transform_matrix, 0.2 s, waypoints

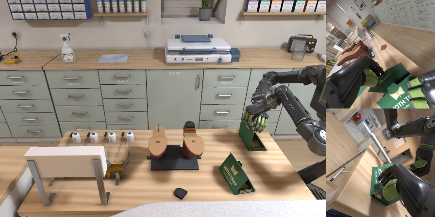R 408 -60 38, 34 42 -84, -1 90 44, 28, tips 15 25 124, 21 68 126, 4 68 125, -13 69 122, -27 71 109. L 496 0 130, 10 -2 -99, -99 14 -10, 0, tips 16 -42 124, 21 -55 125, 4 -53 125, -13 -50 122, -27 -51 110. Base. Camera 971 1003 789, -2 -87 -49, -100 2 0
right matrix: -0.940 -0.011 0.341 0.408 0.141 0.899 0.416 -0.060 -0.311 0.439 -0.843 0.038; gripper: 0.028; thumb: 0.015 0.025 0.124; index: 0.021 0.068 0.126; middle: 0.004 0.068 0.125; ring: -0.013 0.069 0.122; little: -0.027 0.071 0.109
left matrix: -0.141 -0.985 0.099 0.496 -0.990 0.140 -0.017 0.000 0.003 -0.100 -0.995 0.130; gripper: 0.000; thumb: 0.016 -0.042 0.124; index: 0.021 -0.055 0.125; middle: 0.004 -0.053 0.125; ring: -0.013 -0.050 0.122; little: -0.027 -0.051 0.110
base: 0.000 0.000 0.000

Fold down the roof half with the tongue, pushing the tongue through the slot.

right matrix: -0.940 -0.010 0.340 0.409 0.141 0.898 0.416 -0.060 -0.310 0.439 -0.843 0.037; index: 0.020 0.068 0.125; little: -0.028 0.070 0.109
left matrix: -0.141 -0.977 0.160 0.485 -0.990 0.139 -0.022 0.000 -0.001 -0.162 -0.987 0.125; thumb: 0.016 -0.052 0.120; index: 0.020 -0.050 0.123; middle: 0.004 -0.050 0.123; ring: -0.012 -0.048 0.121; little: -0.028 -0.051 0.110
